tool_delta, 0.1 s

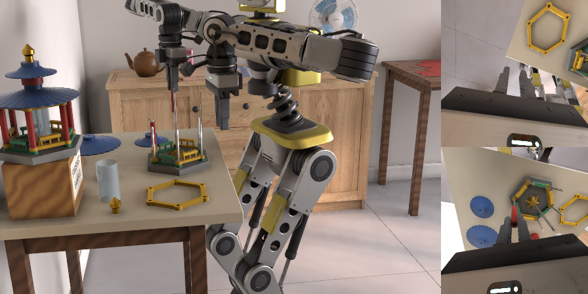R -149 343 1547, 0 100 0, 51 0 -86, 14. L -3 344 1163, 0 100 0, -27 0 96, 22. Base. Camera 1358, -1 33 94, 100 2 0

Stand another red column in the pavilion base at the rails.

R501501506500500500486 B500500500
